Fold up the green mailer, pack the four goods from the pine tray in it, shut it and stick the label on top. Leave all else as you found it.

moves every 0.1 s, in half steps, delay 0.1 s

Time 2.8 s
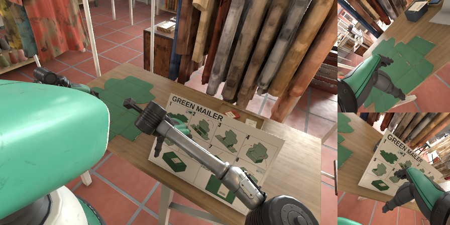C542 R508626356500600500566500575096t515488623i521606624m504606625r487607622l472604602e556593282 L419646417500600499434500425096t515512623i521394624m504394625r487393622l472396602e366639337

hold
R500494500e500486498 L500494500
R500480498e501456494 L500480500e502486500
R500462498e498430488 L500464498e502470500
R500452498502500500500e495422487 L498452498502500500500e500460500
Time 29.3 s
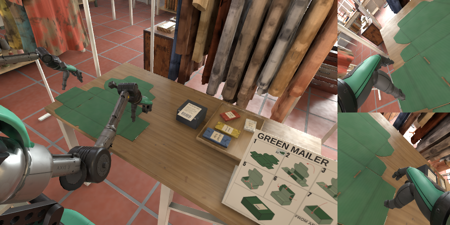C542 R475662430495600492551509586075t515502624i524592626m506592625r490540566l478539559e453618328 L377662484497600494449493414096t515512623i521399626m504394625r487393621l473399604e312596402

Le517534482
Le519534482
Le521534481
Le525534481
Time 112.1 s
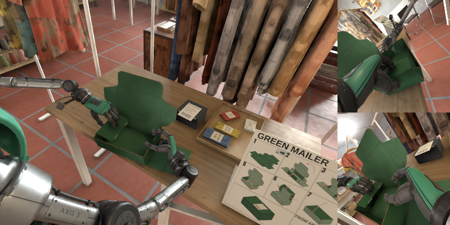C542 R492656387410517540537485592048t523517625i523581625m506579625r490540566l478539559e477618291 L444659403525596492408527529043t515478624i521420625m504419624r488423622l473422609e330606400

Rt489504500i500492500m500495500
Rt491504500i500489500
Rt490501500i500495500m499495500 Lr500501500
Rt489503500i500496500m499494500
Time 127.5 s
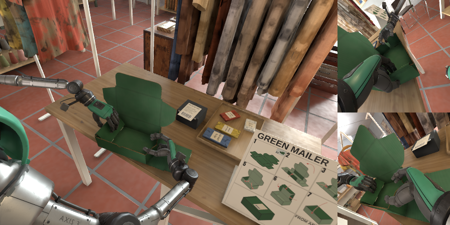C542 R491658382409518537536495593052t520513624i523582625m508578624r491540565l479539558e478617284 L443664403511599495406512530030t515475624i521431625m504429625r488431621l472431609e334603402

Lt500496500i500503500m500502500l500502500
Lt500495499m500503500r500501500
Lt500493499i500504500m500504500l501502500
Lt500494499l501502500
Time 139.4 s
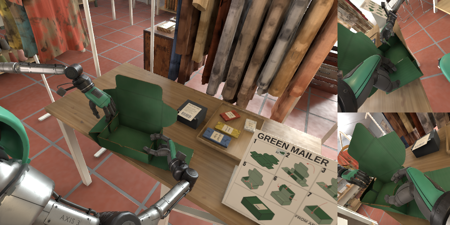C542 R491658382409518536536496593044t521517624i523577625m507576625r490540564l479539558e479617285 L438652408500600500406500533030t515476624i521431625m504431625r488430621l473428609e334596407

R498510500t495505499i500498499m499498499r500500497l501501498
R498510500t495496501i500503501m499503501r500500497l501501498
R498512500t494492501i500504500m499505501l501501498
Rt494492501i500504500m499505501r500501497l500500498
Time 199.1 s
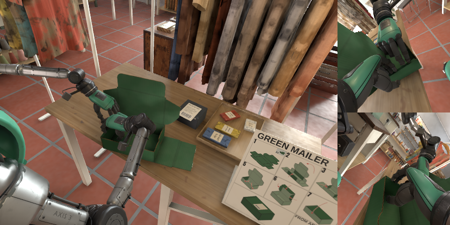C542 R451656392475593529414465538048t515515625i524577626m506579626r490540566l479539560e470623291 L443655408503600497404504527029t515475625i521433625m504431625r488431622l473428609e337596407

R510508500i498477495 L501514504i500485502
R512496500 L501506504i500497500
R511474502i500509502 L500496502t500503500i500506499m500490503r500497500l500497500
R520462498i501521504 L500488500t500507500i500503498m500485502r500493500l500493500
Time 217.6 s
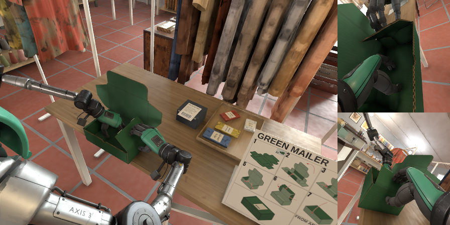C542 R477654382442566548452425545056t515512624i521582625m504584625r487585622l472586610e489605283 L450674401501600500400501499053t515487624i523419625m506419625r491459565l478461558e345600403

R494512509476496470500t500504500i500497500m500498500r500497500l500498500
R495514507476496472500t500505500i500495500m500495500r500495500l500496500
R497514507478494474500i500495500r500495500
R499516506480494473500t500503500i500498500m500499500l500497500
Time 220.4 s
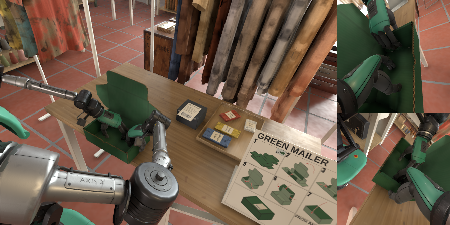C542 R477668383505600498413506550028t515530623i521573625m504574625r487573622l472570610e496593296 L450674401501600500400501499053t515486624i523418625m506419625r491459565l478461558e345601403

hold
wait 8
R509510496498502502500
R509510496501502506500
R511508496504500507500
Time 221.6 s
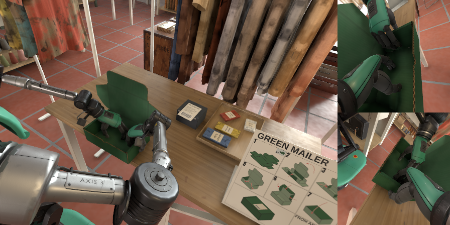C542 R477668383503600498414504550028t515530623i521573625m504574625r487573622l472570610e496593296 L450674401501600500400501499053t515486624i523418625m506419625r491459565l478461558e345601403

R511506496504500507500t500501500i500495500m500497500
R511506496504500509500t500502500
R509506496506500511500t500503499i500493499m500496499
R509504496506500511500t500504499
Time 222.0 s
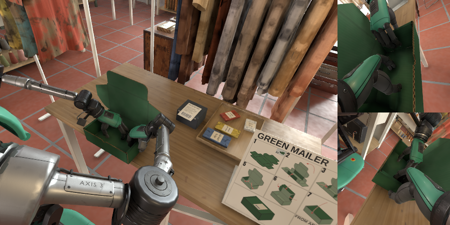C542 R478668383496600502413496550027t516532623i521573625m504574625r487573622l472570610e496594295 L450674401501600500400501499053t515487624i523418625m506419625r491459565l478461558e345601403

R507504496504500509500t501506499i500491499m500494499r500498500l500498500
R508502498504502509500t501506499i500490499
R510502498506502511500t500505499i500489498m501493499r500498499l500497500
R509502496506500511500t500506498i499488497m501492498r500497499
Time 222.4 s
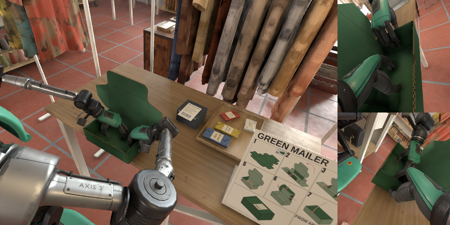C542 R477668383490599505414489550021t516536622i521572626m504572625r487572622l472569610e495595294 L450674401501600499400501499053t515487624i523418625m506419625r491459565l478461558e345600403

R509500496506500511500t500507498i499487497
R512500498506500511500t501508497m500492498
R510498498506500511500t501509497i500487497m500492498l501497499
R510498498506502509500t501511496i500486497m500492498
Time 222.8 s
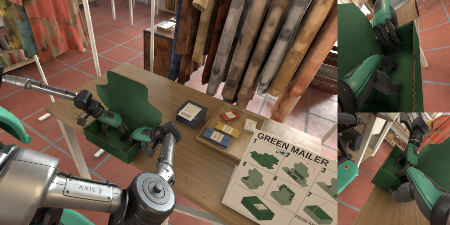C542 R478668383481598510415479548018t516538622i521571626m504571626r487571621l472569610e495597293 L450674401501600499400501499053t515487624i523418625m506419625r491459565l478461558e345601403

R510498498504502507500t501512496m500491498
Rt501513495i499485496m500491497l500498500
Rt501514495i499484496m500490497r501498500
Rt502515494i500483495
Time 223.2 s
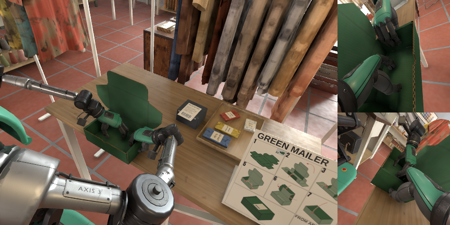C542 R478668383478597512416475548017t516538622i521570626m504570626r487571621l472569609e494598293 L450674401501600499400501499053t515486624i523418625m506419625r491459565l478461558e346600403

Rt502516493m501489496r500497500
Rt502517493i500482495l501497499
Rt502518493r500497499
Rt502519492i499481495m500489496r500496499
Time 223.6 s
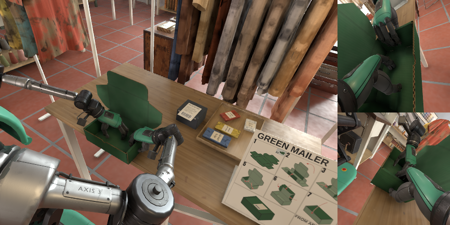C542 R478668383478597512416475548015t516538621i522569626m504569626r487570622l473568609e494598293 L450674401501600499400501499053t515486624i523418625m506419625r491459565l478461558e346600403

Rt502520491i499482494m500489496l500498500
Rt502521490i499482494
Rt503522490i499482494m501489497l500498500
Rt503523489i499482494m501490496r500498500l500497500
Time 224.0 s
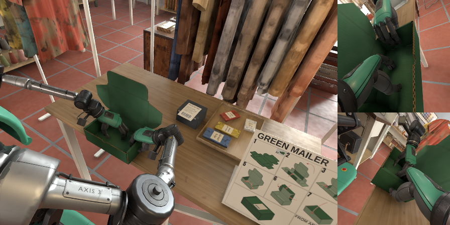C542 R478668382478597512416474548011t516540621i521566625m504567625r487568621l473568609e494598293 L450674401501600499400501499053t515486624i523418625m506419625r491459565l478461558e346600403

Rt503524488i499481494m500489496
hold
Rt503524488i499482494r501497500l500497500
hold
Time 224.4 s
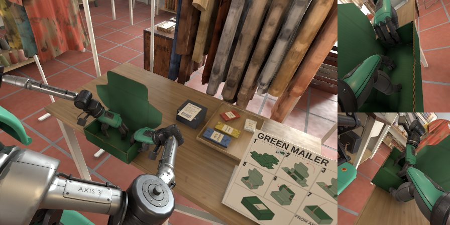C542 R478668382478597512416474548007t516541621i521563625m504564625r487566621l472566609e494598292 L451674401501600499400501499053t515487624i523418625m506419625r491459565l478461558e346600403

Rt503525488i499483494m501491497r500497499l500496499
Rr500497499l500496499
Rt503523489
R499498504497500495500t501511495i499493498m500496499r500499500l500498500
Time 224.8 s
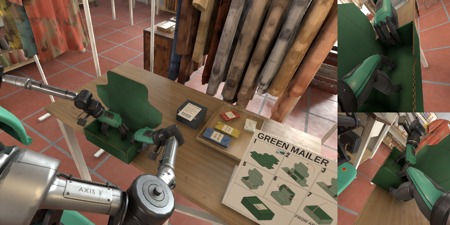C542 R479668382477597512416474548003t516543621i521561625m504562624r488563621l472565609e494598292 L451674401501600499400501499053t515487624i523418625m506419625r491459565l478461558e345600403

R493498507493502485500t500500499i500500499m499500500r500501500l500501500
R491500508488502480500t500499500i500501500m500501500r500502500l500502500
R491504508487502478500t500500499i500502500m500502499r500503500l500503500
R493508506488500480500t500500499i500503500m500503499r500503500l500503500
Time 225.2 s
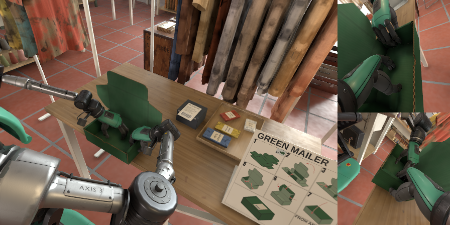C542 R478668383489599506414488550008t516539622i521562625m504562625r488565621l472566609e495596293 L451674401501600500400501499053t515487624i523418625m506419625r491459565l478461558e345600403

R493510506488500482500t500499499i500504500m500504500r500504500l500504500
R493512506488500482500t499490501i500506500m500506501r500505501l500505500
R495514505488500480500t499489503i500503501m500502502r500501501l500501500
R498512502491500486500t499492503i500498501m500497501r500497501l500495500
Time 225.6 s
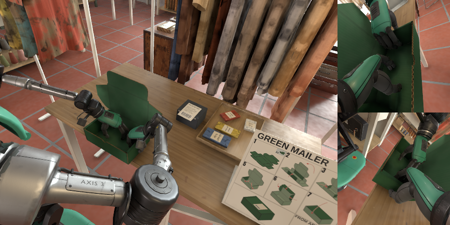C542 R477670383504600497414505551020t516533622i521567625m504568625r488570621l472571609e496594296 L451674401501600500400501499053t515487624i523418625m506419625r491459565l478461558e345600403

Rr500495500l500495500
Rt500499500i500495500m500494500r500495500l500495500
R502500502500500502500i500494500m500495500r500495500l500495500
R502500502501500504500i500494500m500495500r500495500l500495500
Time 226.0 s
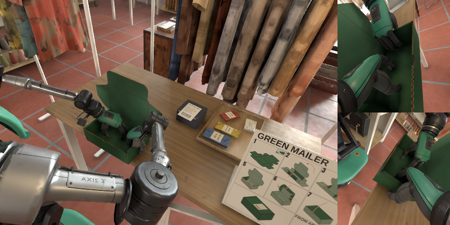C542 R477671383508600495414510550021t515527624i521563626m504562626r488564622l472565609e496594297 L451674401501600500400501499053t515487624i523418625m506419625r491459565l478461558e345601403

R502502502503500504500i500494500m500494500r500495500l500495500
R502502502503500505500i500494500m500494500r500495500l500495500
R504500499504500509500t500504499i500497499m500499499r500493500l500494500
R506498499506500511500t501515496i499493496m501497497
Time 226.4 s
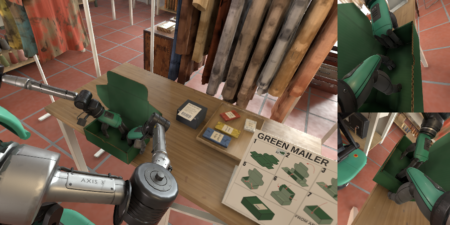C542 R477671383504600497414505551015t515527624i521557626m504557626r488558622l472558609e496594297 L450674401501600499400501499053t515487624i523418625m506419625r491459565l478461558e345601403

R508498498507500513500t503527491i499487494m501494496r500496498
R508498498507500513500t504530487i499483492m501492496r501493497
R508498498509500514500m500492496l501497499
R508496498509502514500t503526488i499481492m500490496r501494497
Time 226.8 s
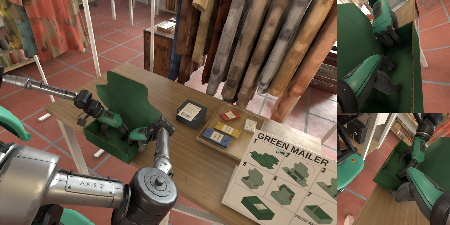C542 R477670383495600503414494550004t516537622i521556625m505556624r488556622l472556610e496595295 L451674401501600499400501499053t515487624i523418625m506419625r491459565l478461558e345601403

R508494498507502515500t503526488r501493497
R510494498509502513500
R510494500509502513500i503481491r501494497
R512492500509502514500
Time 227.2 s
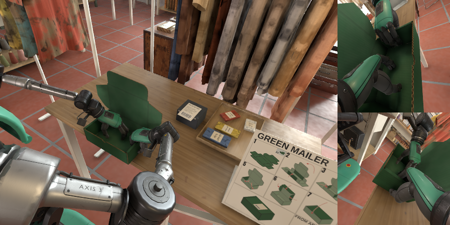C542 R477670382485599508414484549003t514537622i516555625m504556625r488556622l471557610e495597293 L451674401501600499400501499053t515487624i523418625m506419625r491459565l478461558e345601403

R512490500509504514500
R510492500508504509500
R508492500505502505500i493482492r500496498
hold
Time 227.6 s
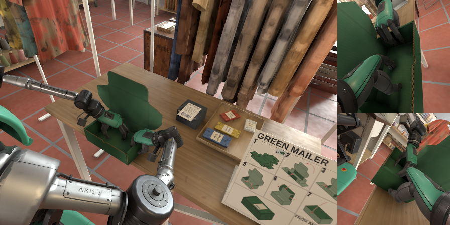C542 R478670382477596513417473548003t518536622i527554625m504555625r488555622l473557610e494599292 L451674401501600499400501499053t516486624i523418625m506418625r491459565l478461558e346601403

hold
R507492503500502500500t500528487i492481491
R507492503497502495500
R504494501493504487500
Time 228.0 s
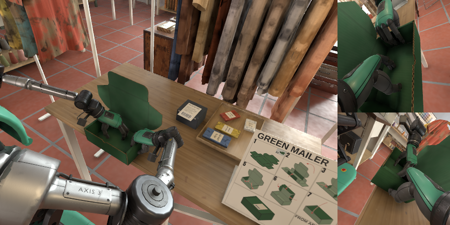C542 R478670382477597512416474548003t517537622i524555626m504555625r488556622l473557610e494599293 L451674401501600499400501499053t516486624i523417625m506418625r491459565l478461558e346601403

R505496503492504483500t501527487i497480490m501491495l502495498
R505496503491504484500 L490526502
R504498501491504484500 L498520498
R504500501491502484500 L503510495
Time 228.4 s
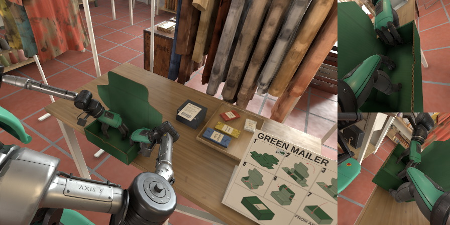C542 R477670382487599507415486550003t516537622i521555625m504555625r488556621l473557609e495596293 L451674401501600499400501499053t516485624i523417625m506417625r491459565l478461558e346601403

R504502499491502484500r500497499l501498499 L509502494
R505502503491502484500 L513496495
R506502517494500489500 L513494512
R504502532499496496500 L510494531t500502500m500499500r500501501l500500501
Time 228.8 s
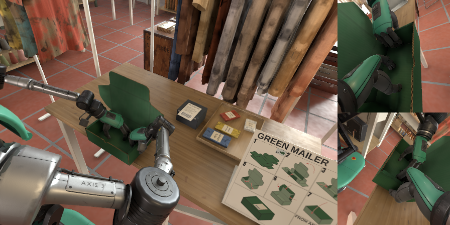C542 R478670382500600499414501551003t515536623i520554625m505555624r487555621l473555608e496594294 L453673400500600499400500499055t515488625i523418625m506418625r491459565l478461558e347601403

R506502540500494500500t503529486i499482491l500501500 L508498541
R506502542500492500500 L508500541
R507502544500492500500 L508500541l501500501
R506502540500492500500 L506500538e515490503
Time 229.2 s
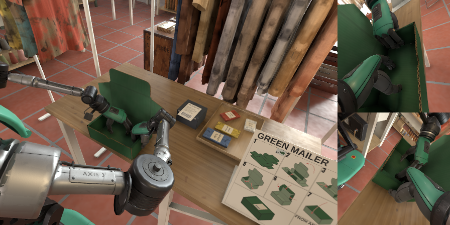C542 R480670391500600499412501547003t516535623i524553625m505554624r487555621l473556608e494596303 L455673408500600499400500499057t515489625i523418625m506417625r491460565l478461559e350599403

R505502524500496498500 L505508524
R502502508 L502514508
R500502500499500496500 L500518500
Rt501522491i496485492m500494497r501498500 L498524498
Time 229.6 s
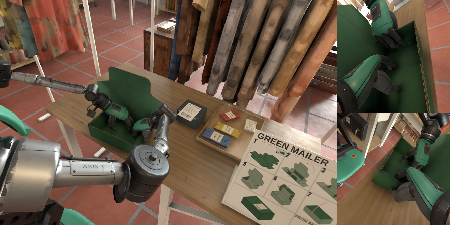C542 R480670395501600499411502545003t516535623i524553625m505554624r487555621l473556608e492596309 L456674413501600499400501499057t515490625i523418625m506418625r491460566l479461560e352598403

R500502500498502498500t500508497i498495498m500498499r500499500
R500500500498504500500t500499500i500501500m500501500r500501500l500501500 L494524499t500497500m501497500
R502500500498504500500i500502500m500502500l500502500 Li501499501m501497501
R502500500500504500500t500499500i501502500m500502500r500502500l500503500 Lm501496501
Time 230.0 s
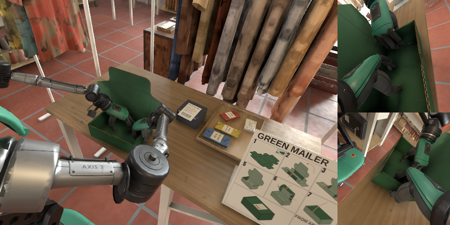C542 R480670395502600498411503546007t516533623i524554625m505555624r487556622l473556608e492596309 L456674413501600499400501499058t515491624i523418625m506419625r491460566l479461560e353599402

R502498502500504500500t501499500i500502500m500502500r500503500l500503500 L494524499t499496500
R502498502500504500500t500495500i500507500m500506500r500505500l500507500 Li500498500
R503500504500504500500t500494501i499509501m500508501r500509500l499509501 Lt499495500m500497501
Rt499496501i498508501l499508501
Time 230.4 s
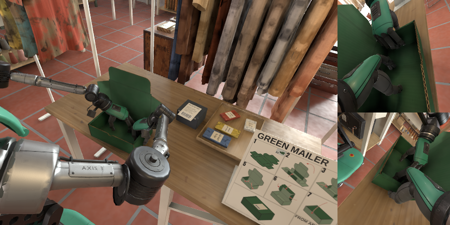C542 R480669394503600498413503549015t516530623i524559625m505560624r487560622l473562608e492596308 L456674413501600499400501499058t515491624i524418626m507418625r491460566l479461560e353599402

Rm499504501 L496524499500502502500
R500500502i498502500 Lm500497501
Lt499494500i501498500
Ri499501500m500501500
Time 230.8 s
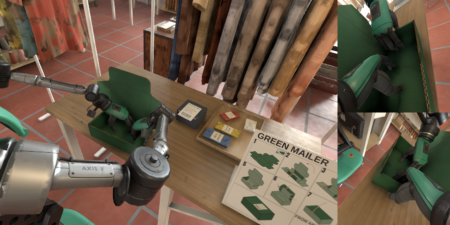C542 R480669395503600498413503549024t515527624i522566626m504566625r487567622l472568609e492596308 L456674413501600500400501499058t516491624i523418625m506417625r491460566l479461560e353599402

Rt500498500i499503500m500503500r500502500l500503500 Lt498494500
R506494501500494502500m500504500r500503500
R508482500503488504500t500498500l500503500 Lt498493500
R506460501503490504500i500501500m500501500
R504442501t500499500
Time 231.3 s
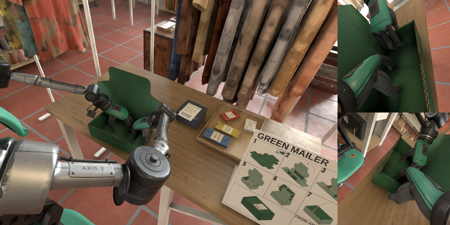C542 R481667394502600499411502546029t515525624i521569626m504569625r487569622l472571609e493595308 L456674413501600500400501499059t516491624i524417625m506417625r491460566l479461560e353599402

R507434503498500502500
R509436502499500504500 Lt498492500m500496501
R519458502
R527484503 Lt497492501
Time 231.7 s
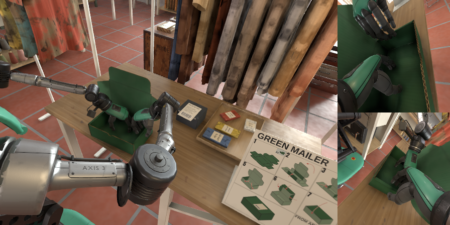C542 R482653394500600500410500544030t515524624i521569626m504569625r487570622l472572609e496590306 L456674413501600500400501499059t516490624i524417625m506417625r491460566l479461560e353599402

R527500503 Lt497492501
R521506502500500500500
R513514502
R507518503 Lt497492499i499500500
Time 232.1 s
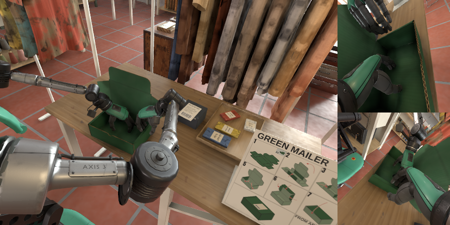C542 R486651394499600500410500544030t515524624i521569626m504569625r487570622l472572609e496589306 L456674413500600500400500499059t515490625i524416625m506417625r491460566l479461560e353598402

R503520504 Li499501500
R501520504 Lt497491499m500497502
R502524502
R504530501
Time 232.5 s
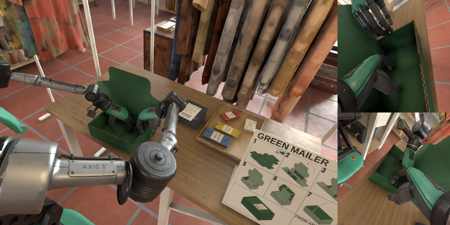C542 R487654394499600500410499544029t515524624i521568625m504569625r487570622l472572609e495590307 L456674412500600500400500499059t515490625i524416625m506417625r491460566l479461560e353599402

R506534501i500503501 Lt498492499m501498501
R508538498i500504501m500503501
R508538498i500505502 Lm501499501
Ri499506502m500504502
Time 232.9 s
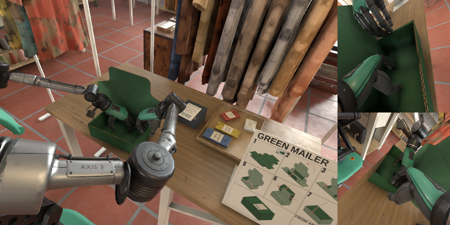C542 R486654395498600501410497544027t515524624i521566624m504567624r487570622l472572609e495591308 L455674412501600500400501499058t515489624i523417625m506415625r491460566l479461560e353599402

Ri499507503m500505502 Lm501500501
Ri499508503m500506503
Ri499509503 Lm501501501
Rm500506503
Ri499510503
R508530498m500506503 L500516502t499493500m501501501
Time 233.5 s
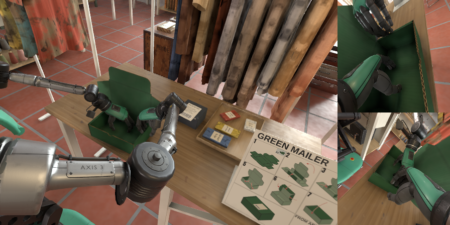C542 R486654395497600502410497544028t515524624i521566624m504568625r487570622l472572609e495591308 L456674412501600500400501499057t515489624i523417625m506416625r491460566l479461560e353599402

R506522499i499510502 L498508500
R503522495497504495500i499510502m500505502 L500506498m501502501
R496522491497508496500 Lt500500501
R493522487497508496500 L499506494t501505500m501501500
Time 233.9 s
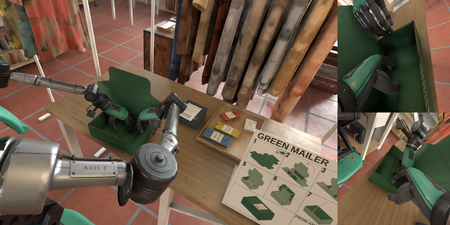C542 R487654394498600501411498545031t515524624i521569626m504571626r487570622l472572609e496590306 L456673413501600500400501499050t514482624i523417625m506417626r491460566l479461560e352599403

R491522484495508497500 L499506494t501506500m501501500
R488522482495508497500m500502501 L499506494t502507500
R490518482496508499500i501500499 L499506494
R495510487496504499500i501494498m500503502 L497510495
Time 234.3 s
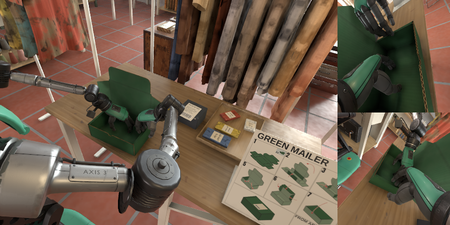C542 R485654392499600502414498551034t515524624i520577627m503570625r487570622l472572609e497590302 L456673412501600500400501499056t515489624i523417625m507418626r491460566l479461560e352599403

R500500492t500497500i501496498m501506502r500503500l500503500 L497516496t500501500m501499500
R502488498t500492500i500504499m501512502r500508500l500508500 L497522496
R502476502t500491500i500508500m501514501r500510500l500509500 L495526497m500498500
R503468504t500493500i500506500m500505499 Lt501499500
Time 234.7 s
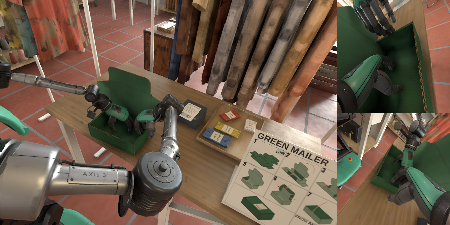C542 R485652391499600500415499552042t515519624i521575625m504579627r487575622l472577609e497589300 L456674412501600500400501499058t514491624i523417625m507419625r491460566l479461560e353599402

R501468504m500499499 L493526497t501498500i501500500
R501480504m500496499 Lm500497501
Lt502497501m500496501
hold
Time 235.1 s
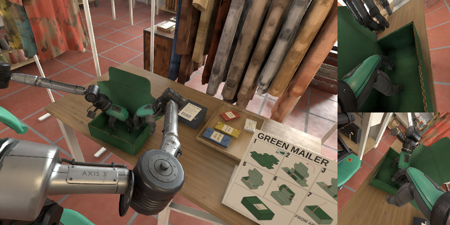C542 R485647391500600500415500552050t515515624i521579625m504581626r487580622l472581609e498587300 L456674412501600500400501499058t514491624i523417625m507419625r491460566l479461560e353599402

hold
Rt500499500i500502500 Lt502496500m499495501
Rt500494501i501508501m500504500r500494498l500499500 Lt502496500
Rt500484501i502517501m501513501r501477488l503484498
Rt500478499i502519500m502521500r502461465l506463483 Lm499495501
Rt500481498i502517498m502521500r502470455l506460461 L495526497t502495501i500500501
